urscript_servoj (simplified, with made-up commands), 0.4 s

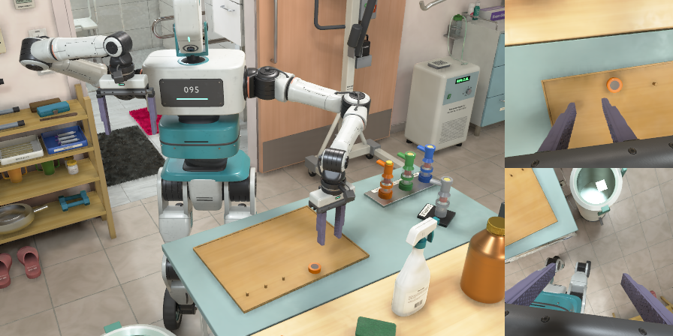R joints 133 44 -95 117 -51 98 -106, 321 -160 361, 0 0 -100, 1 -100 0, 128. L joints 77 67 -84 88 -95 85 54, 472 430 87, -1 0 -100, 55 -83 0, 51. Torso joints 380. Base. Camera 1713 281 1030, -87 -5 -50, -5 100 -2
right: servoj([2.3148, 0.7624, -1.6547, 2.0363, -0.8962, 1.7106, -1.8508])
right: rq_move(0)
left: servoj([1.3514, 1.1622, -1.4625, 1.5290, -1.6507, 1.4821, 0.9501])
left: rq_move(154)
set_torso([0.380])
set_base([0.000, 0.000, 0.0000])

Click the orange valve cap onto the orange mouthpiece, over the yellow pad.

right: servoj([2.3178, 0.7604, -1.6525, 2.0315, -0.8916, 1.7145, -1.8513])
left: servoj([1.3656, 0.9598, -1.5188, 1.3451, -1.6604, 1.4331, 0.9717])
set_torso([0.378])
set_base([0.000, 0.000, 0.0001])
